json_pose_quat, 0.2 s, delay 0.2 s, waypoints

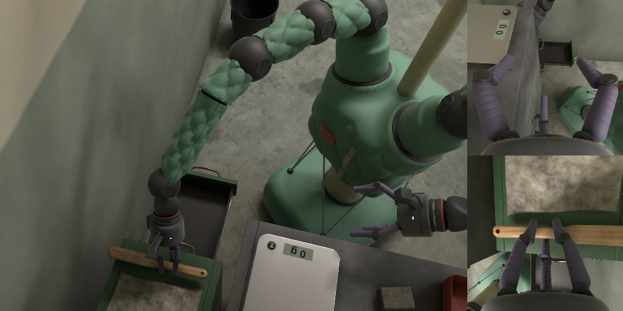R 758 56 656, 29 51 -81, 94 -29 16, 30. L 387 239 923, 64 -58 -50, -42 -81 40, 102. Camera 803 375 1794, -27 -40 -88, -85 52 3
{"right": {"position": [0.758, 0.056, 0.656], "rotation": [0.118, -0.752, -0.582, -0.287], "gripper": 0.030}, "left": {"position": [0.387, 0.239, 0.923], "rotation": [0.286, 0.859, -0.106, 0.410], "gripper": 0.102}}

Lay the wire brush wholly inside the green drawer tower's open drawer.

{"right": {"position": [0.748, 0.050, 0.684], "rotation": [0.117, -0.754, -0.578, -0.289], "gripper": 0.000}, "left": {"rotation": [0.286, 0.859, -0.107, 0.410]}}
